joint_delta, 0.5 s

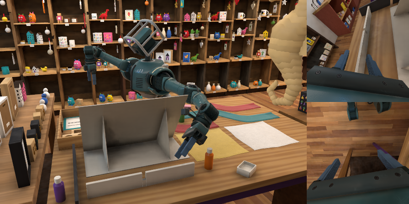R joints 120 41 -93 108 -63 99 -111, 389 -148 142, 0 0 -100, 0 100 0, 110. L joints 96 91 -87 30 -52 54 -102, 361 866 91, 82 26 -51, -13 -79 -61, 50. Torso joints 159. Base. Camera 827 1490 560, -46 -82 -33, -87 49 -1

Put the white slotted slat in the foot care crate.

L479490480497543479489500 B500500500
